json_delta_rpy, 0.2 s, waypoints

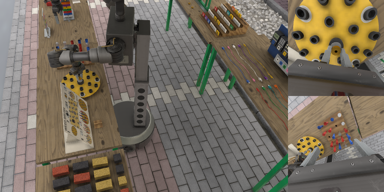R 566 -283 1217, 0 0 -100, 0 -100 0, 110. L 391 76 899, 0 0 -100, -67 -74 0, 29. Base. Camera -73 1506 2343, -3 -66 -75, -100 0 4

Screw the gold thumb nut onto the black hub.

{"right": {"position": {"x": 0.0, "y": -0.1, "z": 0.0}}, "left": {"position": {"x": 0.2, "y": -0.1, "z": -3.1}, "grip": 0.12}}
